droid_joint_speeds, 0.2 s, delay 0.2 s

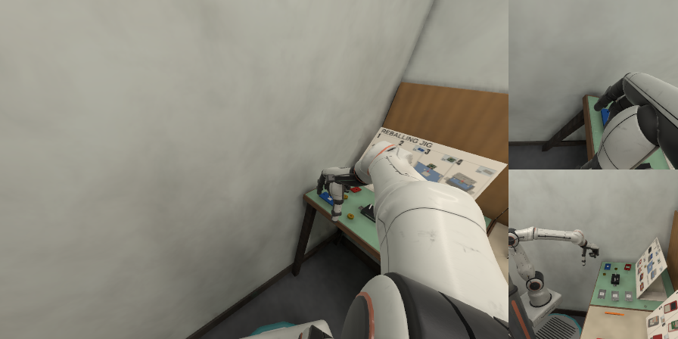R joints 40 -16 121 14 55 -63, 458 -211 113, 0 2 -100, 99 -11 0, 83, tips 22 -6 176, 22 134 179, 9 62 105, -14 57 94, -30 55 85. Torso joints 305. Base. Camera 27 141 589, 82 -14 -56, -17 -99 0

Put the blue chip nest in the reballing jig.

[-0.16, 0.24, -0.05, -0.64, -0.52, 1.73, 0.60, 0.000, 0.042, 0.001, 0.000, -0.039, 0.000, 0.000, 0.000, 0.000, 0.000, 0.000, 0.000, 0.000, 0.000, 0.000, 0.000, 0.000, 0.000, 0.00]
